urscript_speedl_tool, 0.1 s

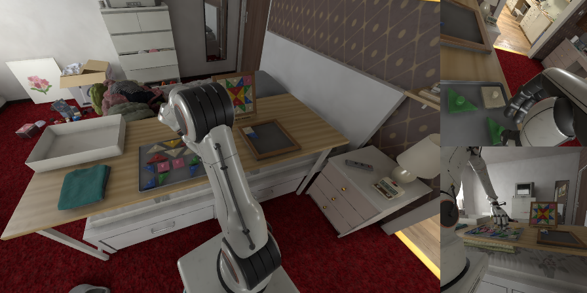R -66 661 549, 5 100 -1, 92 -5 -39, 21, tips 21 45 177, 34 88 178, 9 88 178, -14 57 94, -30 56 85. Base. Camera 728, 0 72 69, 100 0 0

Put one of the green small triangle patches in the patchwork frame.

speedl(in_tool([0.000, 0.000, 0.000, 0.00, 0.00, 0.00]), a=5)
rq_move(216)
set_thumb([0.000, 0.000, 0.000])
set_index([0.000, 0.000, 0.000])
set_middle([0.000, 0.000, 0.000])
set_ring([0.000, 0.000, 0.000])
set_little([0.000, 0.000, 0.000])
set_base([0.000, 0.000, 0.00])
